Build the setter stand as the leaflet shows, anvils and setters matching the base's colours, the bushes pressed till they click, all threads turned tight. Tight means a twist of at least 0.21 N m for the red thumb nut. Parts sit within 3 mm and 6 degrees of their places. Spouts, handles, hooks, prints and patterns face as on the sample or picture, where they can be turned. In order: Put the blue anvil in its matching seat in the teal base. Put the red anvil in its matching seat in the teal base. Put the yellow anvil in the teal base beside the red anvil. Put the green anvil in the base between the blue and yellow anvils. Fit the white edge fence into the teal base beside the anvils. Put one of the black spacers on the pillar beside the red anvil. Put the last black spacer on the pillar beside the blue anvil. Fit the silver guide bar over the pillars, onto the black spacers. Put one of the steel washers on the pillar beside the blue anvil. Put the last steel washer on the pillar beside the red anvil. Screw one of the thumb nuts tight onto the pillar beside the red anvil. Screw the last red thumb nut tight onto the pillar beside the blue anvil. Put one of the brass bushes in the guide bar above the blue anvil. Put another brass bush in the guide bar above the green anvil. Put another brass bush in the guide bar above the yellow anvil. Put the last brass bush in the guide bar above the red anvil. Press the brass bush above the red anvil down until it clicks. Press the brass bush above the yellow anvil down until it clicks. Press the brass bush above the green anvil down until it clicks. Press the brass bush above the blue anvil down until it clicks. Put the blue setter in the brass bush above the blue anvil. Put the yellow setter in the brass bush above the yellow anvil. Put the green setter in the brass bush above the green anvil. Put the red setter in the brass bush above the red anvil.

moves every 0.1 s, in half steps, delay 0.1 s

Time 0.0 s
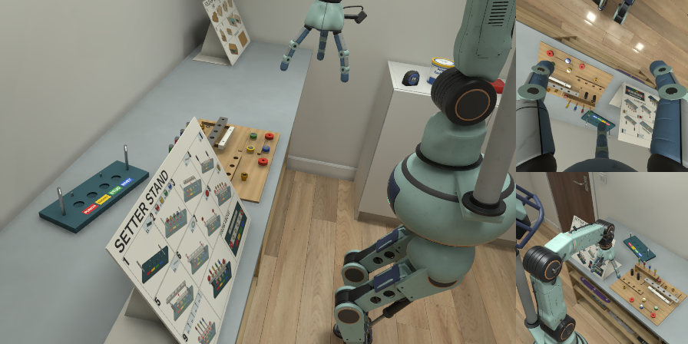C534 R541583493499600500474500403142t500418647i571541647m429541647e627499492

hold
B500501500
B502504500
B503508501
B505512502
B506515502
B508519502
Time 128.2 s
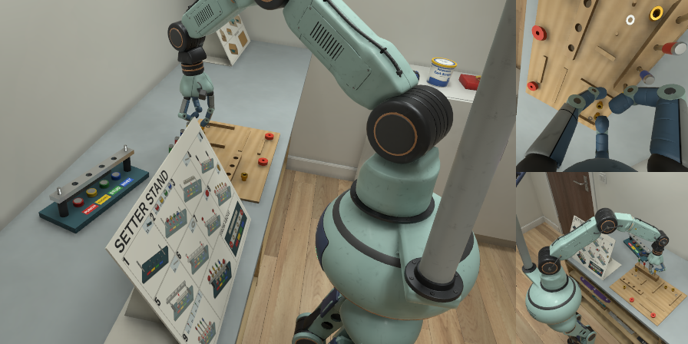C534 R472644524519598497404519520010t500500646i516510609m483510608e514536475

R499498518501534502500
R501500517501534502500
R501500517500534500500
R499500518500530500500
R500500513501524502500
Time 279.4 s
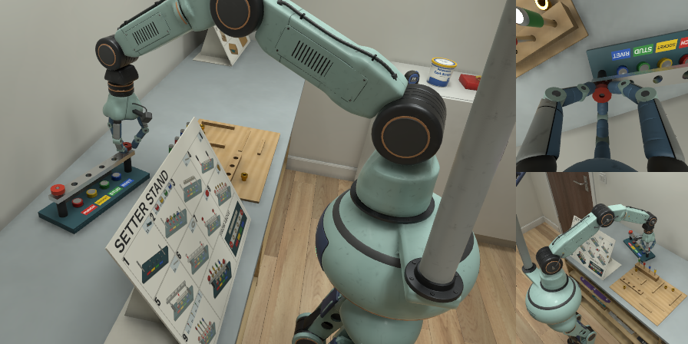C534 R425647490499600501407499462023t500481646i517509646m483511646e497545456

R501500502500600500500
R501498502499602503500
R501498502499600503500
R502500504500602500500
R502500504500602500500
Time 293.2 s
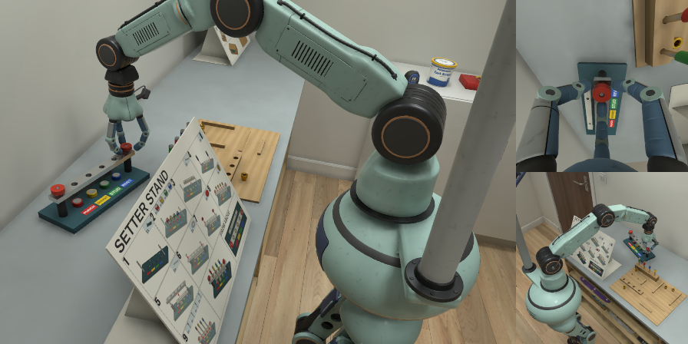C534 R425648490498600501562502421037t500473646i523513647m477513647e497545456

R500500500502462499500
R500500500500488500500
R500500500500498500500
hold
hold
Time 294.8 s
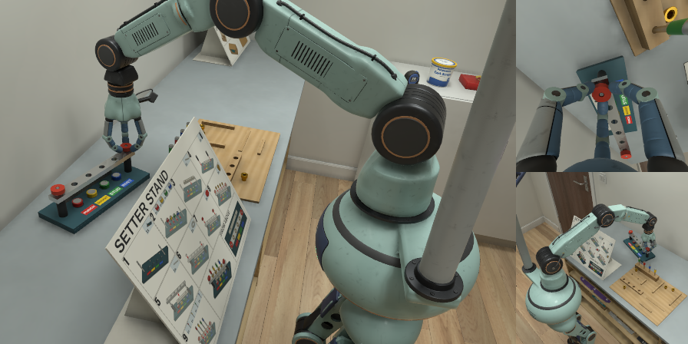C534 R425648490499600501517501401024t500480646i517510646m484511646e496546456

R501498502500600500500m510491494
R500498500500602500500i490494495
R501498502500602500500
R501498502501600502500
R501498502501600502500
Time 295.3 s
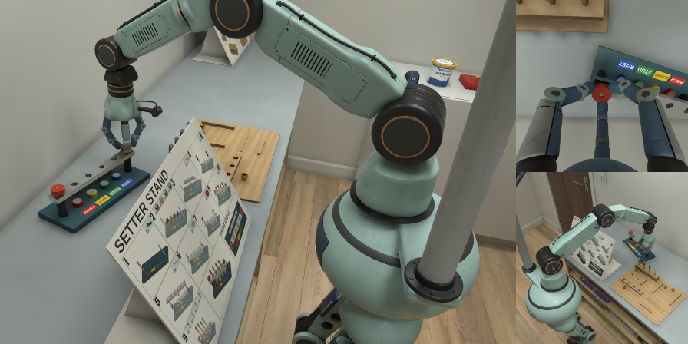C534 R425648490499600501428500430023t500480646i517510646m484511646e496546456

R501498502500602500500
R501498502498602501500
R502498499498602501500
R502498499500600500500
R502498499500600500500
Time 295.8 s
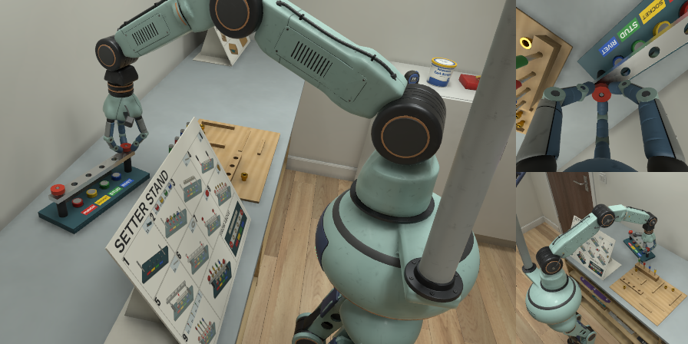C534 R425648490499600501402499520023t500480646i517510646m484511646e496546456

R502498499500600500500m509490495
R502498499500602500500
R502498499500602500500
R502498499501600502500
R502500499501600502500
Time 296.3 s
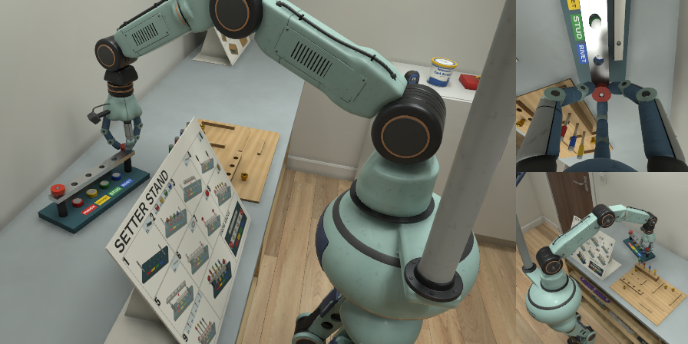C534 R425648490499600501461499592023t500480646i517510646m484510646e496546456

R501500497498602501500
R499498498498602501500
R499498498500600500500
R499498498500600500500
R499500498500602500500
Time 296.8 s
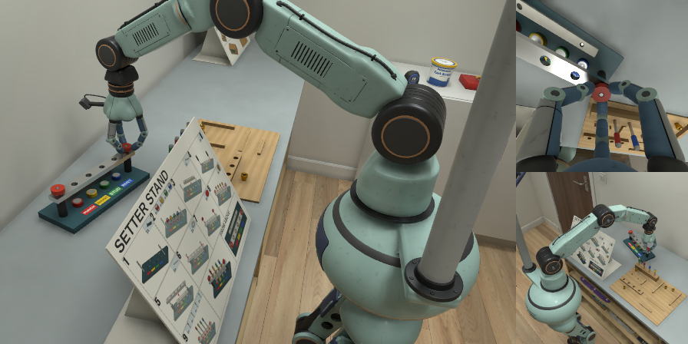C534 R425648490499600501552500585023t500480646i517510646m484510646e496546456

R499500498501602502500
R499498498501600502500
R499498498500596500500
R497500499500586500500m509490494
R498500501501570502500
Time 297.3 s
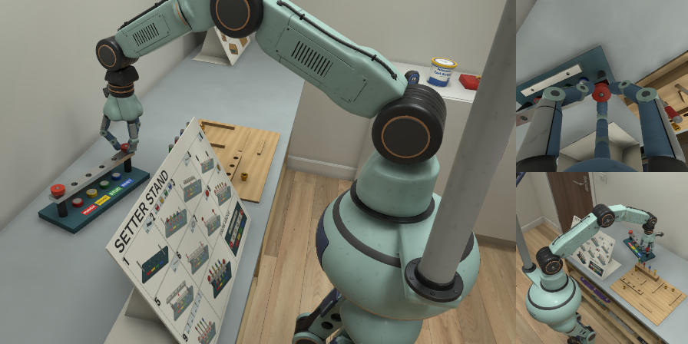C534 R426648490499600501600501507023t500480646i517510646m484510646e496546456

R498498501501538502500
R498498501500512500500
hold
hold
Rt500504498i496497498m505495497
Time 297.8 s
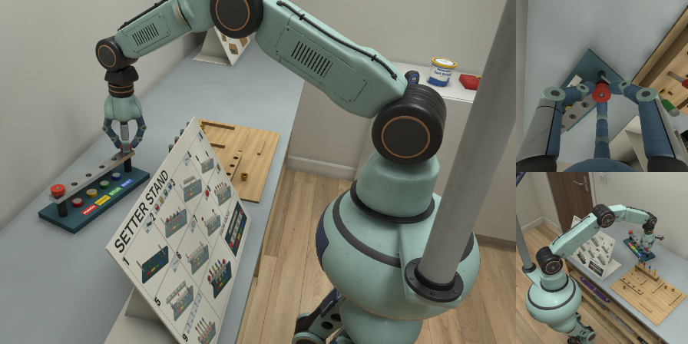C534 R426648490499600501596501473024t500480646i517510646m483510646e496546456

R498498501500498500500t500501500i500499500m501500500
R498498501500494500500t500498500i502501500m498501500
R500500500500490500500t500496500i503502500m497502500
R500500500500474500500
R500500500500452500500t500498500
R500500500500426500500t500499500i502501500m497501500
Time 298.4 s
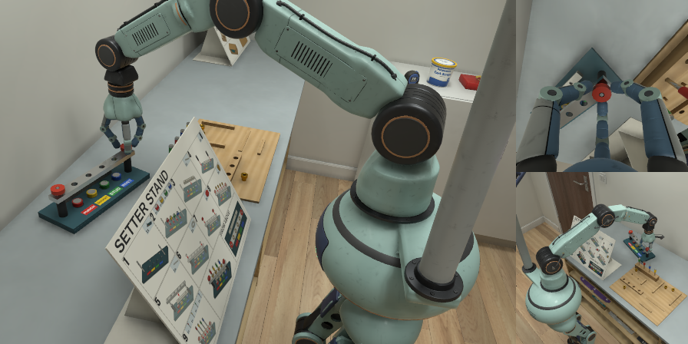C534 R425648490499600501599501488031t500475646i520512646m480512646e496546456

R500500500500406500500t500499500i502501500
R500500500500398500500
R500500500500394500500t500499501i502500501
R500500500500396500500i501500501
R500500500500396500500m499500500
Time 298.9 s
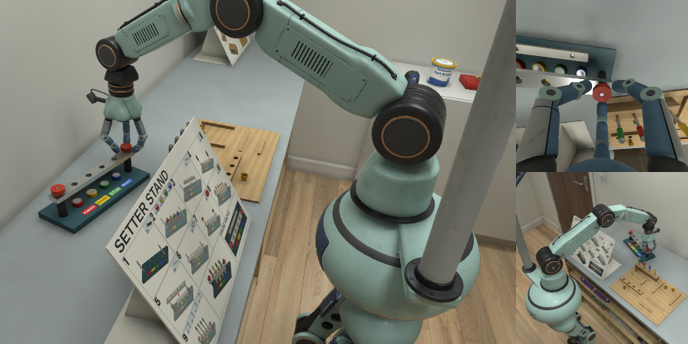C534 R425648490499600501570500572036t500474646i522513646m478513646e496546456

R500500500500396500500
R500500500502394499500
R500500500502396499500
R500500500499396498500
R500500500499394498500
